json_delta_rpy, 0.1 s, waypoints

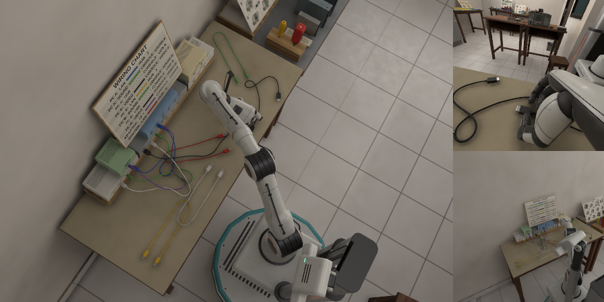R 480 -454 5, -6 -44 -90, -99 12 0, 15, tips 25 41 154, 24 93 157, 9 62 105, -14 57 94, -30 55 85. Base. Camera 204 416 1973, 13 -31 -94, -85 -52 6

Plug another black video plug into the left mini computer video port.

{"arm": {"position": {"x": 0.7, "y": -0.8, "z": -6.1}, "rotation": {"roll": -0.1, "pitch": -0.1, "yaw": -0.3}, "thumb": {"thumb_x": 0.0, "thumb_y": 0.1, "thumb_z": 0.0}, "index": {"index_x": 0.0, "index_y": -0.5, "index_z": -0.1}, "middle": {"middle_x": 0.0, "middle_y": 0.1, "middle_z": 0.2}, "ring": {"ring_x": -0.1, "ring_y": 0.0, "ring_z": 0.1}, "little": {"little_x": 0.0, "little_y": 0.1, "little_z": -0.8}}, "base": {"forward": -0.1, "left": -0.3, "turn_left": 0.0}}
